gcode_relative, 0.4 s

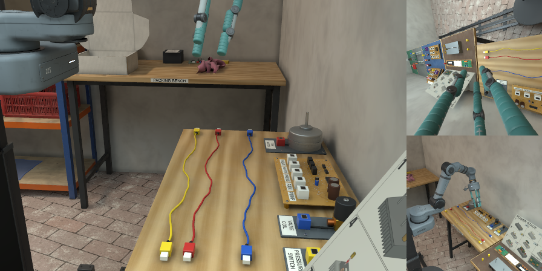R 519 -188 332, -14 -56 -82, -60 70 -38, 39. Base. Camera 567 -848 406, -7 94 -34, 100 8 1

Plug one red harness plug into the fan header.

G91 G1 X-11.1 Y-42.7 Z-5.0 A-9.2 B6.8 C10.2 S39.0
